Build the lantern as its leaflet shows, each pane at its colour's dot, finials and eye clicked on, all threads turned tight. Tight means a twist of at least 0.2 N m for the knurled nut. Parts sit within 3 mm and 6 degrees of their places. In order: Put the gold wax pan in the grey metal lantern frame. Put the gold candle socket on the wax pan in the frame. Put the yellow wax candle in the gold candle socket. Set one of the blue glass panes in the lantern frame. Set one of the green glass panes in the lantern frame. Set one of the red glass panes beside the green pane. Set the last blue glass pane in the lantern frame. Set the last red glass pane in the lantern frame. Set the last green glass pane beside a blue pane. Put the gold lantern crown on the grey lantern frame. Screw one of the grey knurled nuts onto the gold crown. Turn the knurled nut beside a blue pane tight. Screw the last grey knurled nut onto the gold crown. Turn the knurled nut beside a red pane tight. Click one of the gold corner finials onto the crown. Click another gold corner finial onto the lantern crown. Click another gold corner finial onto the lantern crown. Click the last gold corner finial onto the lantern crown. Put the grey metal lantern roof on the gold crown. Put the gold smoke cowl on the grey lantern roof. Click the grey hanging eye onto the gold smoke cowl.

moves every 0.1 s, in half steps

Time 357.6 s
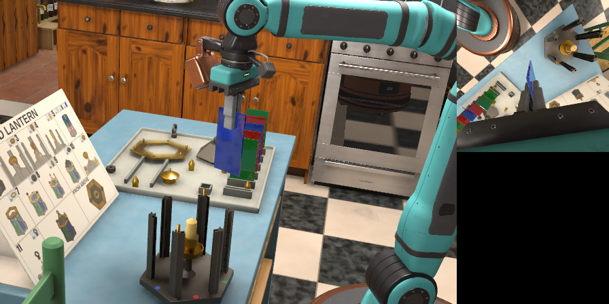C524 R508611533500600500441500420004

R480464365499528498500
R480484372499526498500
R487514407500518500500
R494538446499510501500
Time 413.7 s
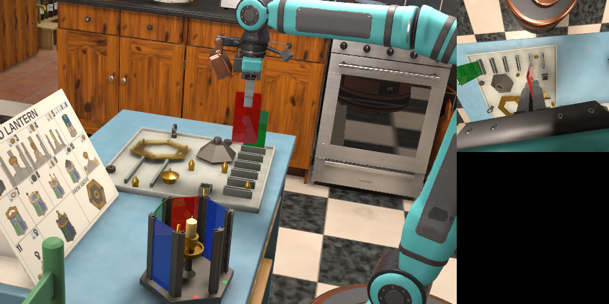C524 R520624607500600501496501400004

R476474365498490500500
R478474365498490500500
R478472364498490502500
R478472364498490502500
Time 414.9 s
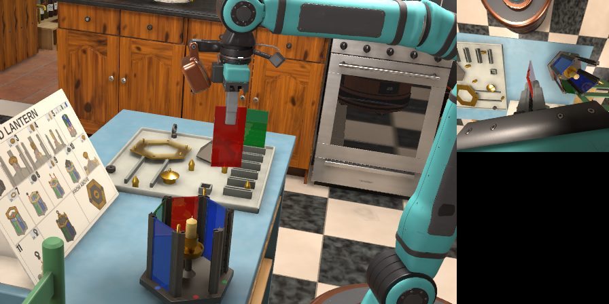C524 R508611540501600501513501401004

R475474364498490500500
R475474365498490500500
R477474365498490500500
R477474364498490500500
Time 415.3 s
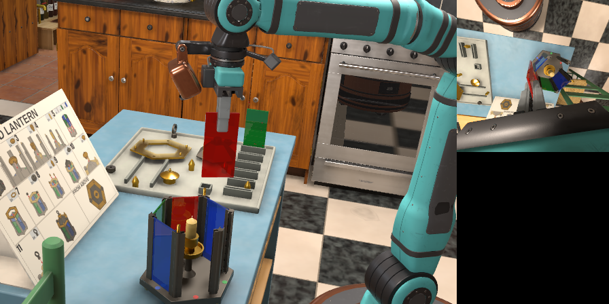C524 R503607517501600501518501402004

R477476363498492500500
R477482365498492500500
R477502370498492500500
R480526383498492500500
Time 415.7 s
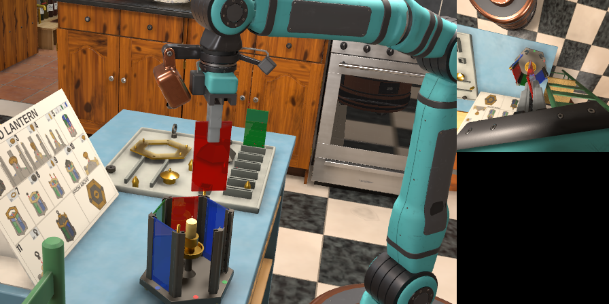C524 R499604495501600501523501403004

R487548419498494500500
R492558457
R498550485
R501538498
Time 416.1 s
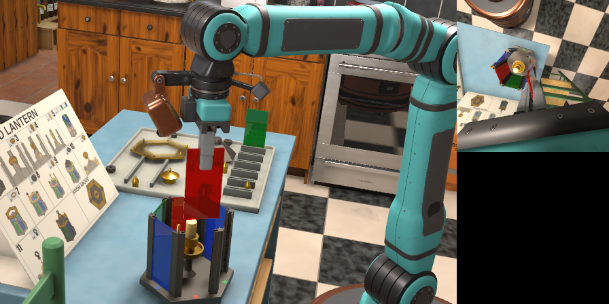C524 R498613484501600500526500403004

R500522500
R501512502
hold
R501500502
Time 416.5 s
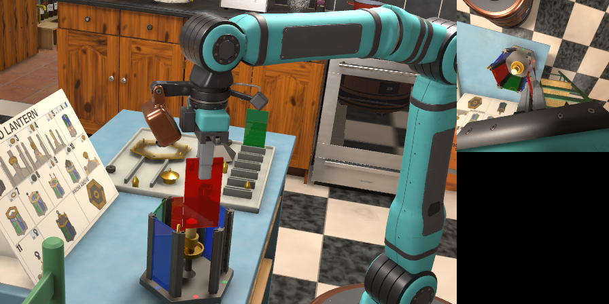C524 R497616484501600500526500403004

hold
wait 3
R501496504
hold
hold
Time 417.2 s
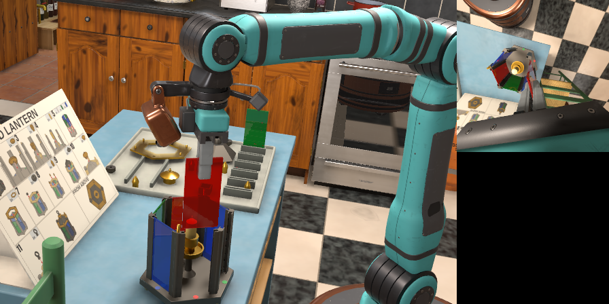C524 R497616484501600500526500403004

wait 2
R503500503
R504504501
R504506501
R504508501
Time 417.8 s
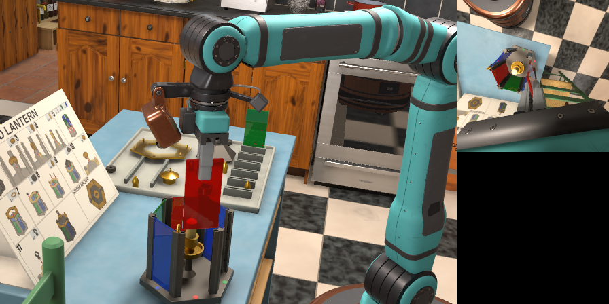C524 R498617484501600500526500403004

R501508502
R501508502
R501506502
R501506502
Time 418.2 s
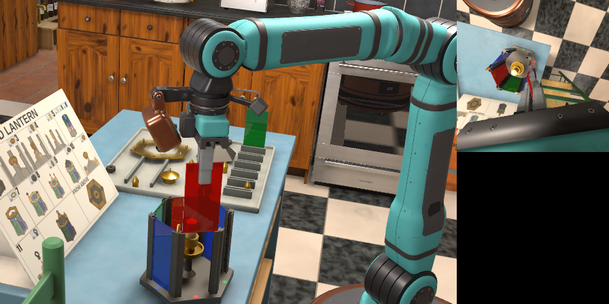C524 R498618484501600500526500403004

R501504502499500502500
hold
R502500501
hold
